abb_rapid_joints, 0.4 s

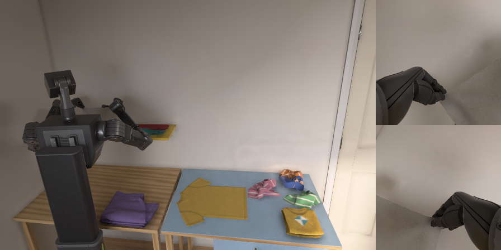R joints 50 19 -36 110 6 -66 56, 636 -49 1358, 63 36 -68, 76 -11 64, 0, tips 12 31 106, 16 43 106, 3 44 107, -10 38 102, -23 40 92. L joints 47 29 -15 101 36 -59 17, 669 196 1357, 59 -29 -75, -76 11 -64, 0, tips 12 -34 105, 20 -39 104, 4 -39 106, -10 -38 102, -23 -40 92. Torso joints 939. Base. Camera -1206 -642 1906, 93 4 -36, 3 -100 -5
T_ROB_R: MoveAbsJ [50.3,19.3,-36.0,110.1,6.4,-66.3,56.1], vmax, fine, tool0;
T_ROB_R: g_MoveTo 0.0;
T_ROB_R: Set_thumb [11.7,31.3,106.2];
T_ROB_R: Set_index [16.0,42.8,105.5];
T_ROB_R: Set_middle [3.4,43.6,107.2];
T_ROB_R: Set_ring [-10.4,38.2,102.2];
T_ROB_R: Set_little [-23.5,39.7,92.0];
T_ROB_L: MoveAbsJ [46.7,28.6,-15.4,101.1,35.9,-59.0,17.1], vmax, fine, tool0;
T_ROB_L: g_MoveTo 0.0;
T_ROB_L: Set_thumb [11.6,-34.5,104.9];
T_ROB_L: Set_index [20.2,-39.1,104.5];
T_ROB_L: Set_middle [3.7,-38.7,105.8];
T_ROB_L: Set_ring [-10.3,-37.7,102.4];
T_ROB_L: Set_little [-23.4,-40.2,91.5];
Set_torso [939.4];
Set_base [0.0,0.0,0.0];

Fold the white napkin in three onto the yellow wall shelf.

T_ROB_R: MoveAbsJ [47.4,19.9,-36.4,112.6,4.6,-66.3,56.9], vmax, fine, tool0;
T_ROB_R: Set_thumb [14.3,53.6,98.6];
T_ROB_R: Set_index [16.5,32.2,101.8];
T_ROB_R: Set_middle [3.8,36.4,103.7];
T_ROB_R: Set_ring [-10.3,38.5,102.2];
T_ROB_R: Set_little [-23.4,40.0,91.9];
T_ROB_L: MoveAbsJ [43.3,29.5,-14.7,103.8,35.7,-58.3,17.7], vmax, fine, tool0;
T_ROB_L: Set_thumb [14.3,-51.4,98.4];
T_ROB_L: Set_index [16.2,-32.0,101.8];
T_ROB_L: Set_middle [3.8,-33.6,103.7];
T_ROB_L: Set_little [-23.4,-40.1,91.5];
Set_base [-0.1,0.0,0.0];
